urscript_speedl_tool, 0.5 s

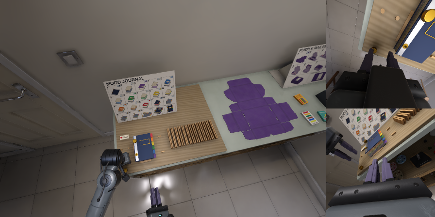R -45 818 -51, -21 26 94, 87 48 6, 13. L -211 793 80, 0 100 1, 92 0 39, 38. Base. Head 0 62. Camera 1688, 0 88 47, 100 0 0

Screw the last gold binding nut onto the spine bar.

speedl(in_tool([0.000, 0.000, 0.000, 0.00, 0.00, 0.00]), a=5) # right
rq_move(220) # right
speedl(in_tool([-0.047, -0.041, 0.029, 0.00, -0.01, -1.88]), a=5) # left
rq_move(152) # left
set_base([0.000, 0.000, 0.000])
set_head([0.00, 0.00])
